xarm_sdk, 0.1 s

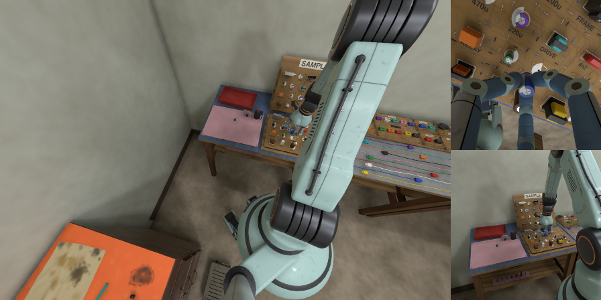R 247 -384 71, 1 0 -100, -73 -68 -1, 13, tips 0 -14 146, 13 8 146, -12 7 145. Base. Head -32 61. Camera 28 175 728, 41 -26 -87, -53 -85 0
arm.set_servo_cartesian([246.5, -384.4, 70.7, -179.6, -0.2, -47.0])
arm.set_gripper_position(75)
arm.move_thumb(0.0, -13.5, 146.0)
arm.move_index(13.0, 8.2, 145.5)
arm.move_middle(-12.0, 7.2, 145.2)
base.move(0.0, 0.0, 0.0)
head.move(-31.9, 61.0)

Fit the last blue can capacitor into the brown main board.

arm.set_servo_cartesian([229.8, -401.2, 57.6, -180.1, -0.2, -46.9])
arm.set_gripper_position(0)
arm.move_thumb(0.0, -4.4, 141.5)
arm.move_index(1.0, 0.5, 138.6)
arm.move_middle(-1.0, 2.0, 139.2)
head.move(-31.9, 60.9)
